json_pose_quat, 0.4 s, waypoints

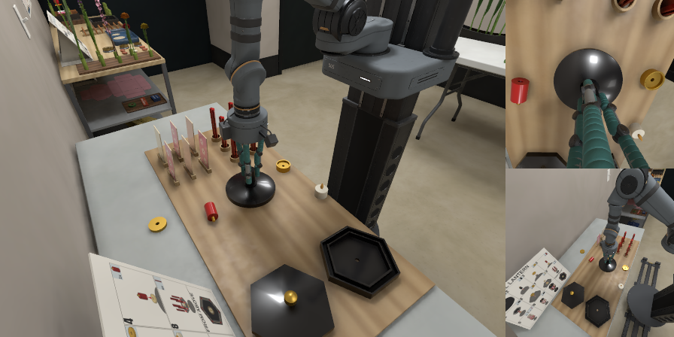R 504 47 70, 1 0 -100, -64 -77 0, 28. Base. Camera 808 582 594, -39 -67 -63, -85 53 -3
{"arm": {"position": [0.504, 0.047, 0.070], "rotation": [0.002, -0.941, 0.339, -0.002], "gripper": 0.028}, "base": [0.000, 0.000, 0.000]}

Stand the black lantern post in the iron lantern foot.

{"arm": {"position": [0.504, 0.047, 0.067], "rotation": [0.001, -0.695, 0.719, 0.002], "gripper": 0.019}}
